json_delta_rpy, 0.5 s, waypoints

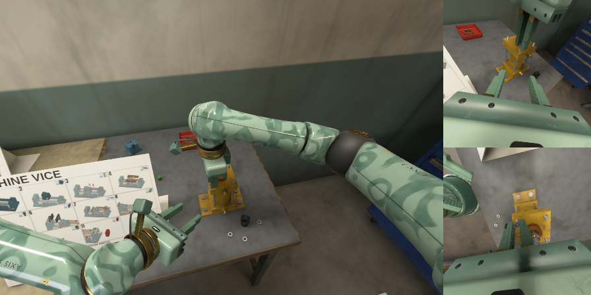R 449 -65 178, -1 0 -100, 100 5 -1, 12. L 368 16 173, 62 -62 -48, -71 -70 0, 48. Base. Head -13 44. Camera 127 -18 620, 71 -16 -69, -22 -98 0

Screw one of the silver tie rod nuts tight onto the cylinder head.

{"right": {"position": {"x": 0.1, "y": 0.1, "z": -2.7}, "rotation": {"roll": -0.1, "pitch": -0.6, "yaw": 13.1}, "grip": 0.07}, "left": {"position": {"x": 0.1, "y": -0.1, "z": -0.1}}}
